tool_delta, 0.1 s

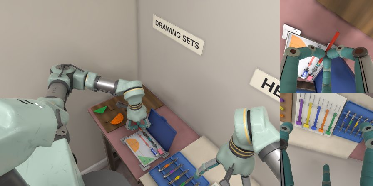R 241 610 302, 0 100 0, -41 0 91, 142, tips 0 -82 147, 71 41 147, -71 41 147. L -18 792 643, 7 100 5, -4 -5 100, 5, tips 0 10 131, 10 -6 132, -9 -4 131. Base. Camera 1505, -1 67 74, 100 2 0

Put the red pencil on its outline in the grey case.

L478449509499497500495t500499499i496503497m503500498 B500500500
